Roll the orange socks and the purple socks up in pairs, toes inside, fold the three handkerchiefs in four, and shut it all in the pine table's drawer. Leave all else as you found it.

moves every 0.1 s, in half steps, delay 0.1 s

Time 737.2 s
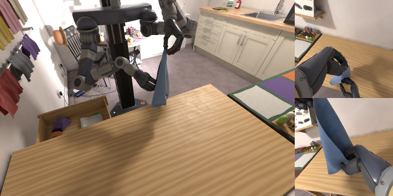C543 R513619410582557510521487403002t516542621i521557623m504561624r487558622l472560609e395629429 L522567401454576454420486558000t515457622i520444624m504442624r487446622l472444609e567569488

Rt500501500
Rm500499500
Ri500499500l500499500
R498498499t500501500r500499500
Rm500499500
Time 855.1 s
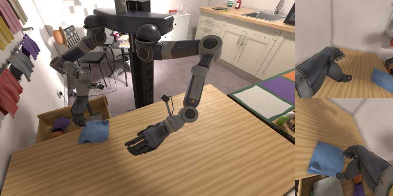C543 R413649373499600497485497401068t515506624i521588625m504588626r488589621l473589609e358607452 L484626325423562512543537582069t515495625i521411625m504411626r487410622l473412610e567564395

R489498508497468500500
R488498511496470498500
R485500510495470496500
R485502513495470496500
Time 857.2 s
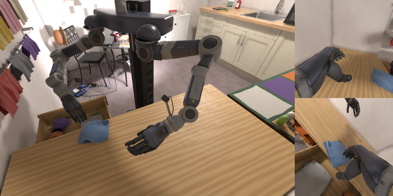C543 R401652381512598487569482429068t515506624i521588625m504588626r488589621l473590609e347604476 L484626325423562512543537582069t515495625i521411625m504411626r487410622l473412610e567564395

R498520504488496486500t500504500i500497500
R498522504488498486500t500501500i500499500m500498500r500497500l500498500
R498522504488498486500t500504500i500497500m500499500r500498500
R498524504486496488500t500501500i500499500m500497500r500498500l500498500
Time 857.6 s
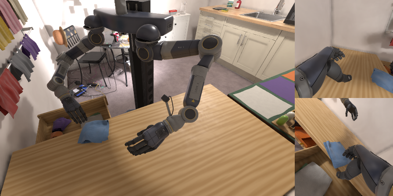C543 R401656381521596479568470433061t515509624i521585625m504586625r488587621l473588609e351614481 L484626325423562512543537582069t515495625i521411625m504411626r487410622l473412610e567564395

R498524504486496488500t500503500i500497500m500499500
R498524504488496486500t500501500i500499500m500497500r500498500l500498500
R499522506488496486500t500503500i500498500m500499500r500498500
R500520503488496486500t500501500m500497500r500497500l500498500
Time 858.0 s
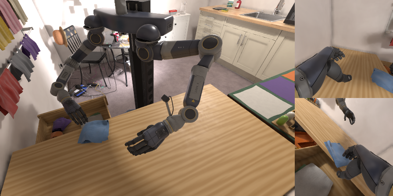C543 R401661381531590471566457439057t515512624i521583625m504584625r488585621l473586609e358624486 L484626325423562512543537582069t515495625i521411625m504411626r487410622l473412610e567564395

R502518499489498488500t500503500i500497500m500499500
R508518497491500491500t500501500m500497500r500497500l500498500e520520498
R511514492493500493500t500503500m500499500l500498500e515516494
R515512490493500493500t499500500m500498500r500499500e516514489
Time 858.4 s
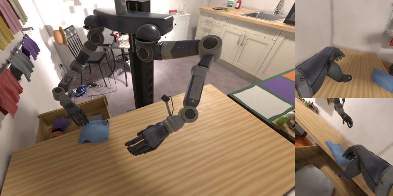C543 R402665380539585464563447444052t515514624i521580625m504582625r488582621l473584609e364631487 L484626325423562512543537582069t515495625i521411625m504411626r487410622l473412610e567564395

R518508487
R520504486499500498500t499500500m500500501
R518500485m500499500
R517500486
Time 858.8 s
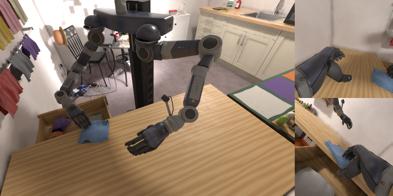C543 R406667377542582462561443445050t515514624i521580625m504580625r488580621l473582609e367633484 L484626325423562512543537582069t515495625i521411625m504411626r487410622l473412610e567564395

R515500490t501500500m500499500
R511500495t501502500i500497500m500497500r500497500l500497500
R506496498t501504500i500498500m500499500r500494500l500494500
R500494503t500503500i500497500m500497500r500497500l500497500
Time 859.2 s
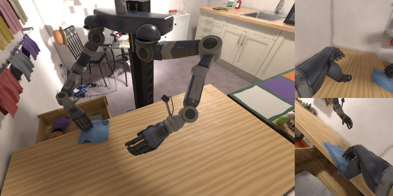C543 R409667374542582462561443445049t515515625i521579625m504579625r488580622l473581609e367633482 L484626325423562512543537582069t515495625i521411625m504411626r487410622l473412610e567564395

R496490505i500499500m500499500r500495500l500495500
R496488505t500506499i500496500m500497500r500496500l500496500
R496486505t500504500i500495500m500495500l500497500
R495486506t500504500r500496500l500497500
